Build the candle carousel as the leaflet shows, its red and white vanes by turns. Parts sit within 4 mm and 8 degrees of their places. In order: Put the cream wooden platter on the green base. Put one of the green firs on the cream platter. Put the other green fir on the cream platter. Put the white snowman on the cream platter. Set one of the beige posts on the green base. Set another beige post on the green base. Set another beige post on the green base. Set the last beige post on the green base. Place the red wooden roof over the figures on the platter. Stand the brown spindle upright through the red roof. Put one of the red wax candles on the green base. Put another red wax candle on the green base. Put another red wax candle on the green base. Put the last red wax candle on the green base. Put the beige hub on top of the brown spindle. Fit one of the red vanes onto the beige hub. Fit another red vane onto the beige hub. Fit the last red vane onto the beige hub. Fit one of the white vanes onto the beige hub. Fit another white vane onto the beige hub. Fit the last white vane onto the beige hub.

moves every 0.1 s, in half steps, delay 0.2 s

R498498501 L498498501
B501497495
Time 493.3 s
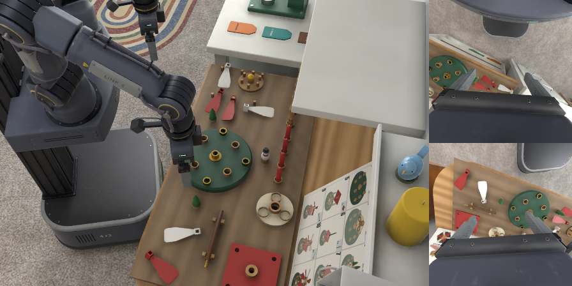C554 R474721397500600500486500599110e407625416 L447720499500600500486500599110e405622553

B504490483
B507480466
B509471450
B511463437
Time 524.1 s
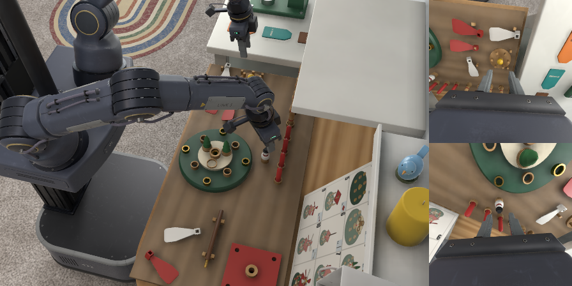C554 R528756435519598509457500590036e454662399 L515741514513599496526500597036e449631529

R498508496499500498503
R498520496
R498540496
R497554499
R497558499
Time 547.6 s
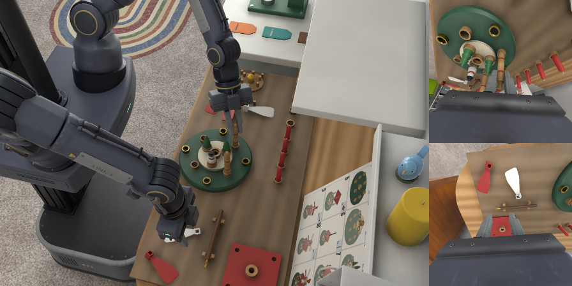C554 R475741360513599497525500597037e407633370 L505752442513588454596499527017e469645517

hold
L499486503
L499468503
L499446503
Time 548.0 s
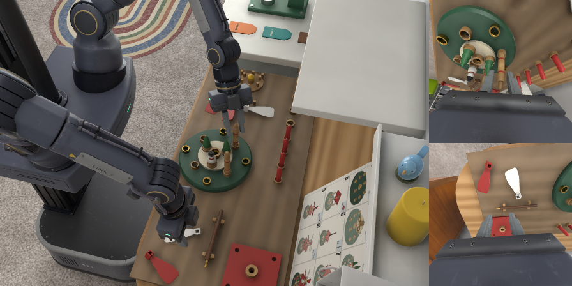C554 R475741360513599497525500597037e407633370 L505752442513588455596500526028e469645517

L502432504
L524438526503490501500
L560462562503472501500
L586486591503460501500
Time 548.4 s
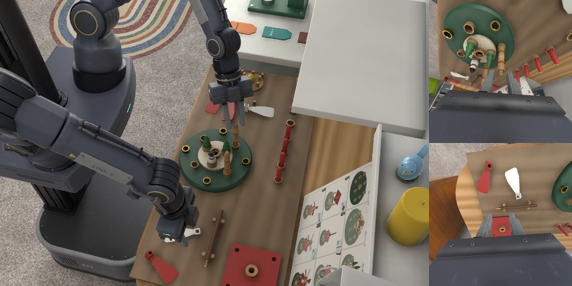C554 R475741360513599497525500597037e407633370 L506741443513588455596499527028e463639521

L595498600503460501500
L599500603501460502500
L594504598500462500500
L596506602500462500500
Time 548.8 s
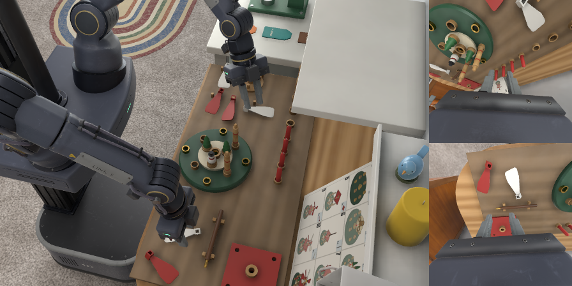C554 R475741360513599497525500597037e407633370 L523738460523589461586500551028e462640526

L594508598499464498500
L591510595499464498500e525532519
L581512585498466496500
L566514570498474496500
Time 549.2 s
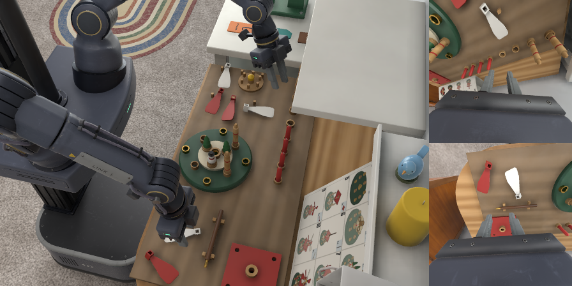C554 R475741360513599497525500597037e407633370 L543739481532589468570500571028e466645530

L544514547499484498500
L524510526499492498500
L509504509
hold
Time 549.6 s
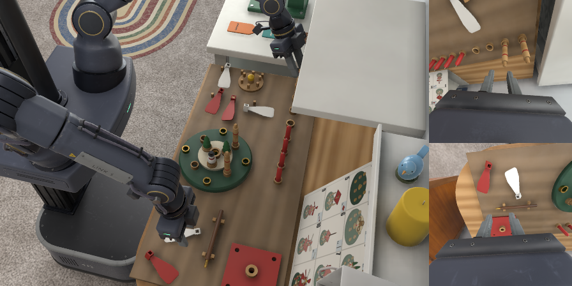C554 R475741360513599497525500597037e407633370 L555743493538588473558500582028e470650532

L497498499
hold
hold
L499506498502498499500
L499516494
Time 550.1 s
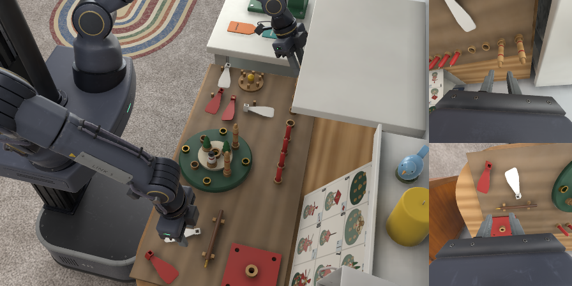C554 R475741360513599497525500597037e407633370 L556743494539588473557500582028e470650532

L499532494
L497544499
L499548503
L498544501
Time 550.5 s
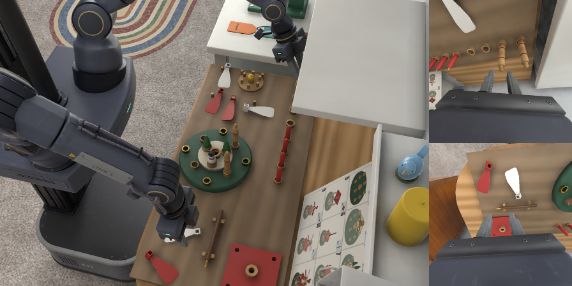C554 R475741360513599497525500597037e407633370 L556748493539588474556499583028e471651530

L498530501
L498520501
L498508501
hold
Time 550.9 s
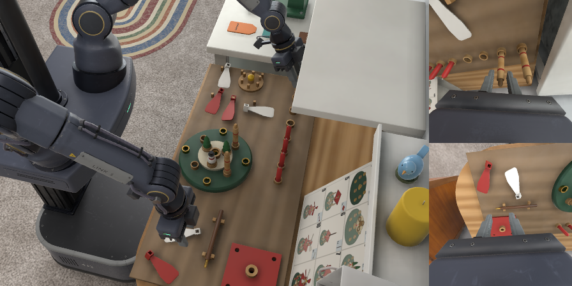C554 R475741360513599497525500597037e407633370 L556756493539588474556499583028e475656530

hold
hold
L498498501500500500482
hold
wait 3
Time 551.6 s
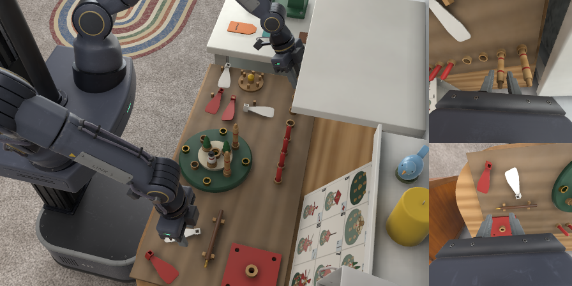C554 R475741360513599497525500597037e407633370 L556757493539588474556499583024e475657530

hold
L497486499
L497466499
L481446485503510501500
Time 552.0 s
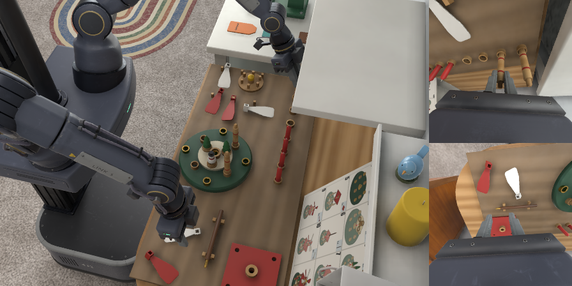C554 R475741360513599497525500597037e407633370 L556756493539588474556499583015e475656530

L452438459504526504500
L422440434507538505500
L404446421507544505500
L397452415504546504500
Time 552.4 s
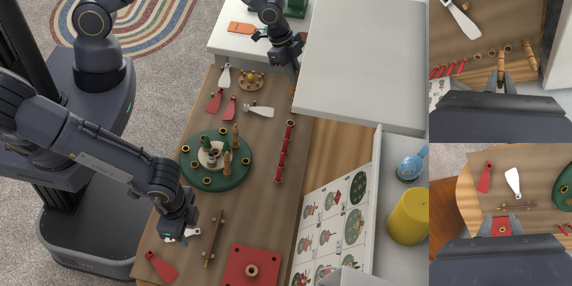C554 R475741360513599497525500597037e407633370 L548745486533590471568499573015e469648530

L392456411503548505500
L389460408503548505500
L390464410502548504500
L392470409499546503500
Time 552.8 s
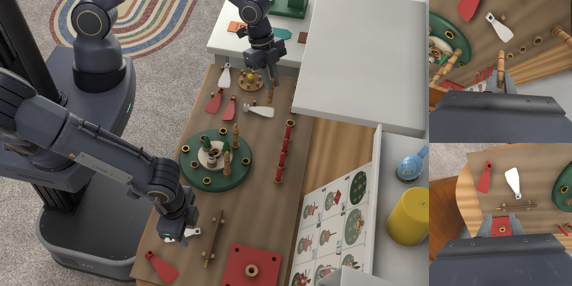C554 R475741360513599497525500597037e407633370 L527736468520592465588499547015e462640529

L388474406497546504500
L389480408496546502500
L390488410494546501500
L390500410494546501500
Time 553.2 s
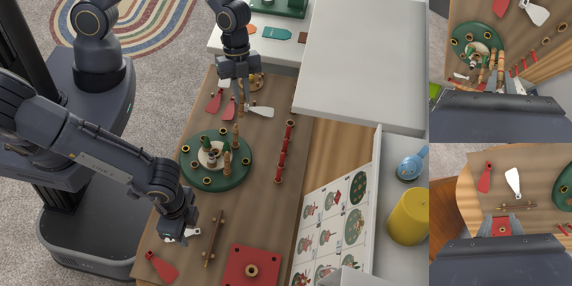C554 R475741360513599497525500597037e407633370 L504731449506592460599500516015e459637526

L392514409492546502500
L402534417491542500500
L418558434491534500500
L444566456495522498500
